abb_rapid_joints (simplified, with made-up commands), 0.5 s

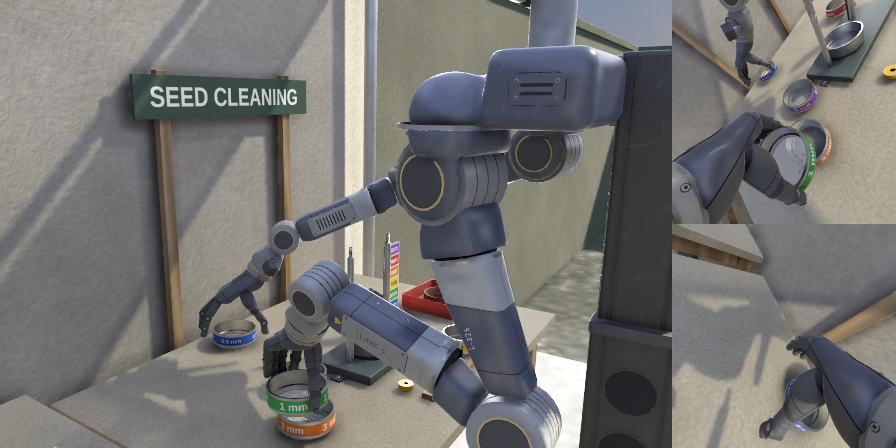R joints 7 73 -105 40 93 -30 -5, 660 -5 64, 0 0 -100, 79 61 0, 96, tips 15 -18 119, 21 113 120, 4 112 122, -13 113 118, -29 111 98. L joints -15 -16 18 124 23 -77 -30, 350 160 95, 0 0 -100, -86 51 0, 96, tips 14 10 123, 21 -104 125, 3 -100 126, -12 -97 122, -27 -96 107. Torso joints 610. Base. Camera -183 843 561, 55 -81 -21, -83 -56 0
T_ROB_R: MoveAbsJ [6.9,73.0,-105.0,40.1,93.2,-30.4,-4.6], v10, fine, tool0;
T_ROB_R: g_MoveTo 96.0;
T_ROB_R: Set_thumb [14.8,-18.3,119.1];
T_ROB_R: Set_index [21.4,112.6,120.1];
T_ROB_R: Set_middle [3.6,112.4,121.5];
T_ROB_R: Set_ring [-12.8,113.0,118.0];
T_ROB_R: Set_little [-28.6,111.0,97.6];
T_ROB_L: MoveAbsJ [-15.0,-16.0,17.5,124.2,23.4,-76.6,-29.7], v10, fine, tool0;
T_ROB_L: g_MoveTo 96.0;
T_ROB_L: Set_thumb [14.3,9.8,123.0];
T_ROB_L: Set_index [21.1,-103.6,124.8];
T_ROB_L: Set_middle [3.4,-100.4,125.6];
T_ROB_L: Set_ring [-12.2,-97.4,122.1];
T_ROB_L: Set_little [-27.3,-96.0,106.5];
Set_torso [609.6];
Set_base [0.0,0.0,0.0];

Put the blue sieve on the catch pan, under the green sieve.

T_ROB_R: MoveAbsJ [4.8,75.2,-108.6,33.1,86.1,-31.2,17.6], v150, fine, tool0;
T_ROB_R: Set_thumb [14.7,-18.4,119.0];
T_ROB_R: Set_index [21.4,113.2,119.9];
T_ROB_R: Set_middle [3.7,112.2,121.6];
T_ROB_R: Set_ring [-12.7,113.2,117.9];
T_ROB_R: Set_little [-28.7,111.3,97.2];
T_ROB_L: MoveAbsJ [-15.0,-16.0,17.6,124.3,23.4,-76.6,-29.7], v10, fine, tool0;
T_ROB_L: g_MoveTo 81.8;
T_ROB_L: Set_thumb [13.4,-27.7,124.7];
T_ROB_L: Set_index [20.3,-81.0,128.7];
T_ROB_L: Set_middle [4.0,-82.1,125.4];
T_ROB_L: Set_ring [-11.1,-89.4,122.7];
T_ROB_L: Set_little [-27.6,-97.2,105.4];
Set_base [0.1,-0.3,0.0];
